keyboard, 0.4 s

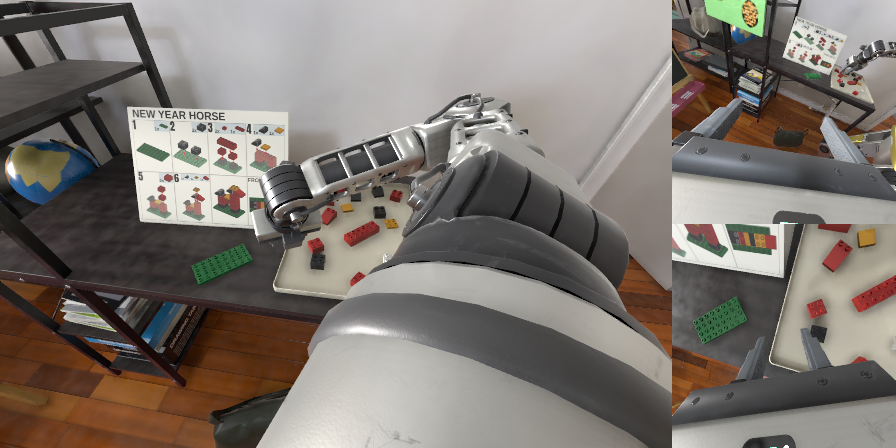R -99 408 402, -15 88 45, 95 0 32, 46. L -436 248 -303, -9 34 94, 99 -4 11, 110. Base. Head -62 43. Camera 524, 0 68 74, 100 0 0

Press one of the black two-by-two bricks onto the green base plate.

R> d46 f36 w20 k4 e20 l1
